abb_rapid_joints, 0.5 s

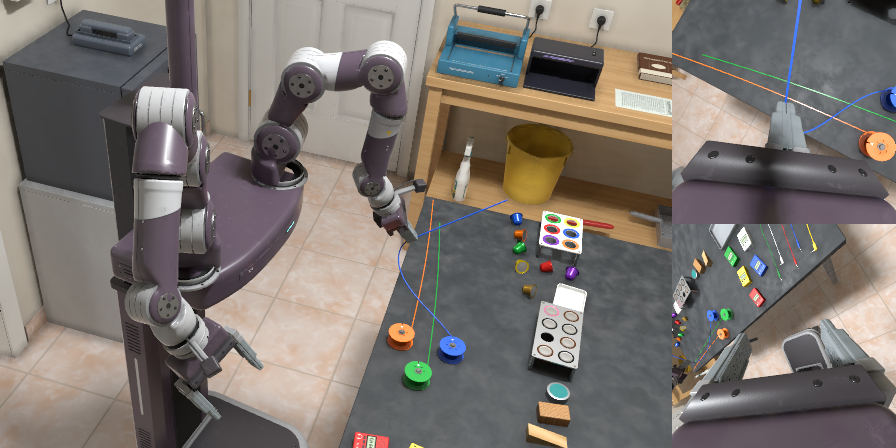R joints 64 7 17 121 44 47 101, 288 -397 1107, 43 27 -86, -24 -88 -40, 94. L joints 15 18 45 125 -157 42 -12, 353 326 952, 43 38 -82, 46 -87 -17, 0. Torso joints 792. Base. Camera 722 -1111 2082, -29 74 -60, 90 42 8
T_ROB_R: MoveAbsJ [64.0,7.4,17.0,121.4,44.0,47.1,101.4], vmax, fine, tool0;
T_ROB_R: g_MoveTo 94.0;
T_ROB_L: MoveAbsJ [14.9,17.9,44.8,124.9,-157.4,41.8,-11.8], vmax, fine, tool0;
T_ROB_L: g_MoveTo 0.0;
Set_torso [792.4];
Set_base [0.0,0.0,0.0];

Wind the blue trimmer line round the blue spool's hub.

T_ROB_R: MoveAbsJ [64.0,10.5,10.4,125.0,44.1,47.0,101.3], vmax, fine, tool0;
T_ROB_L: MoveAbsJ [-8.4,8.2,61.2,114.9,-143.4,44.9,-37.1], vmax, fine, tool0;
T_ROB_L: g_MoveTo 0.5;
Set_torso [788.6];
Set_base [0.1,0.0,0.0];
